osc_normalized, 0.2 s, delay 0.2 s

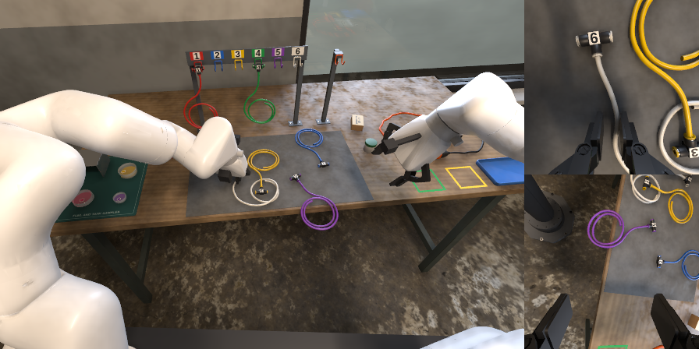R 493 -309 189, 10 43 -90, 92 31 25, 89. L 592 112 30, 30 -5 -95, -16 -99 0, 20. Camera -22 2 704, 68 2 -73, 3 -100 0

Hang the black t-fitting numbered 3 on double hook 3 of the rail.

[0.000, 0.000, 0.000, 0.000, 0.000, 0.000, -1.00, -0.030, -0.007, 0.084, 0.000, 0.001, 0.007, 0.05]
